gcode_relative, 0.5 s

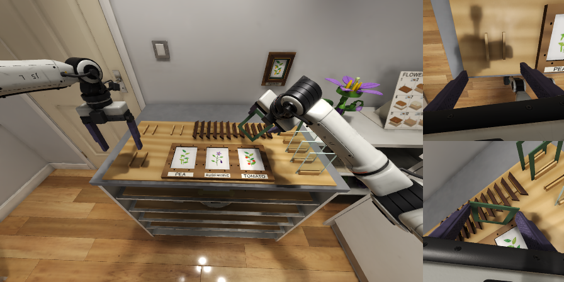R 636 -177 170, 69 2 -72, -50 -72 -49, 99. L 512 355 124, -10 -1 -99, 11 -99 0, 115. Base. Head 3 43. Camera 153 4 501, 73 3 -68, 4 -100 0

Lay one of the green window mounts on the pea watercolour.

T1 G91 G1 X-38.7 Y95.6 Z-7.4 A28.6 B8.6 C-28.9 S90.0
